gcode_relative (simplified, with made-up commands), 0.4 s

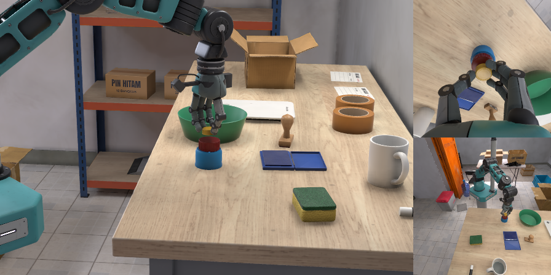R 204 571 92, 0 0 -100, -98 18 0, 26, tips 0 -18 121, 19 13 122, 0 22 124, -19 13 122. Camera 1245 -449 554, -68 66 -32, 69 72 1

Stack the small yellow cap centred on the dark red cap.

G91 G1 X0.8 Y1.9 Z-12.8 A0.0 B0.0 C0.0 S10.9
